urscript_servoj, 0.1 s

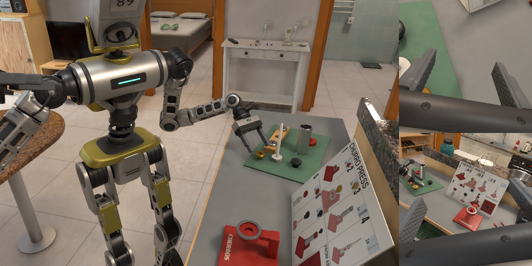R joints 14 51 57 131 -47 86 -33, 253 -263 513, 43 90 -11, 83 -34 43, 110. L joints -23 1 56 128 60 -77 134, 295 425 112, 78 -7 -62, -9 -100 0, 75. Torso joints 468. Base. Camera 946 -384 737, -68 54 -49, 62 79 0
servoj([0.2383, 0.8884, 0.9880, 2.2878, -0.8131, 1.4923, -0.5738]) # right
rq_move(0) # right
servoj([-0.4073, 0.0195, 0.9730, 2.2266, 1.0392, -1.3438, 2.3400]) # left
rq_move(81) # left
set_torso([0.468])
set_base([0.000, 0.000, 0.0000])

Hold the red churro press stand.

servoj([-0.4589, 0.0069, 1.0806, 2.1499, 1.1269, -1.3072, 2.2567]) # left
